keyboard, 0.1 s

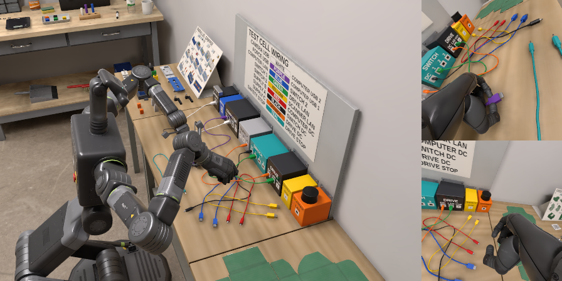R 39 942 1061, 5 97 25, 99 0 -17, 8, tips 18 30 107, 18 64 108, 7 43 74, -10 41 66, -22 39 60. L -87 1184 1416, -6 100 -8, -81 0 58, 4, tips 18 -33 106, 19 -59 108, 7 -44 68, -10 -40 60, -21 -40 54. Base. Camera 1183, 0 59 81, 100 0 0

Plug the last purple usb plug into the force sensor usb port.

L> d1 r11 x4 ring 0 -1 -1
